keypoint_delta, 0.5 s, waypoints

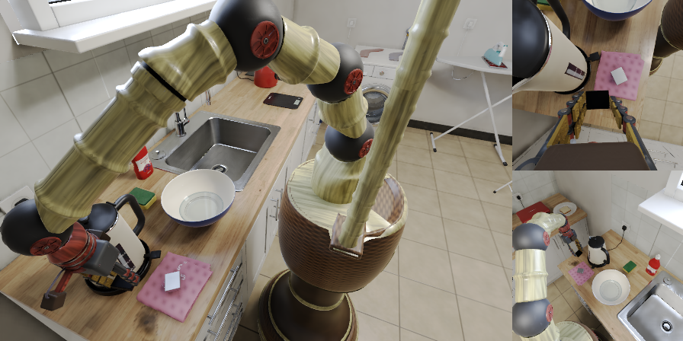R -310 581 299, 2 98 22, 99 1 -15, 49. Camera 1645, 0 65 76, 100 0 0

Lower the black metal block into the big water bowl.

R587483644521501497481500503
